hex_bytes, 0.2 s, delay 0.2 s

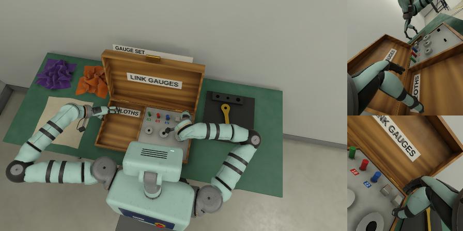R 50 979 345, -1 100 0, 17 0 99, 48, tips 13 9 104, 18 70 105, 4 70 105. L -327 979 379, 24 97 9, -90 26 -36, 81, tips 13 10 103, 18 -89 104, 3 -90 105. Base. Camera 1107, 0 93 36, 100 0 0

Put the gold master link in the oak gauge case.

60F8B67FC8047F67BC665800800800800800800800800800800800800800800800000800800800800800800800800800800800800
